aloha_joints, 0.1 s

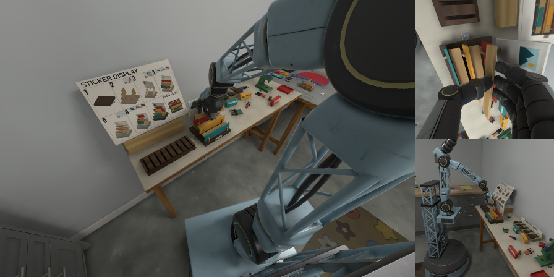R joints -7 -3 -7 126 7 32 -16, 605 21 1030, 42 8 -91, 89 16 42, 0, tips 0 3 168, 30 26 179, 0 26 180, -30 26 179. Torso joints 357. Base. Camera 16 182 1507, 65 -18 -74, -27 -96 0
[-0.126, -0.046, -0.123, 2.198, 0.131, 0.560, -0.274, 0.00, 0.000, 0.003, 0.168, 0.030, 0.026, 0.179, 0.000, 0.026, 0.180, -0.030, 0.026, 0.179, 0.357, 0.000, 0.000, 0.000]

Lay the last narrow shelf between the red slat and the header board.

[-0.119, 0.010, -0.160, 2.131, 0.281, 0.599, -0.579, 0.00, 0.000, 0.007, 0.166, 0.030, 0.022, 0.178, 0.000, 0.023, 0.179, -0.030, 0.023, 0.178, 0.357, 0.000, 0.000, 0.000]
